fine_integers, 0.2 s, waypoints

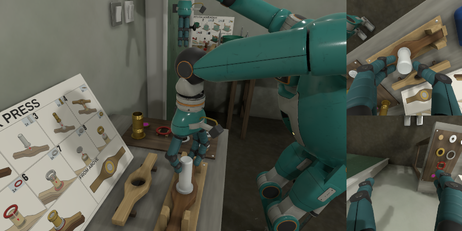R 524 -174 295, 0 0 -100, 0 100 0, 126, tips 0 -75 146, 12 74 147, -12 74 147. L 501 389 108, 1 0 -100, 69 73 1, 35, tips 0 26 146, 12 -26 147, -12 -25 147. Camera 518 863 473, 3 -89 -45, -100 -5 2
52373,-17416,29536,0,31415,6,12610,0,-7489,14558,1152,7364,14673,-1151,7365,14673,50136,38873,10805,11573,29139,119,3492,0,2639,14588,1152,-2581,14696,-1151,-2546,14656

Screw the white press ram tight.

52385,-17415,29524,-3,31417,2,12610,0,-7487,14560,1152,7360,14675,-1152,7360,14675,50136,38865,10705,4577,30956,-8,3513,0,2649,14584,1151,-2592,14690,-1151,-2499,14646
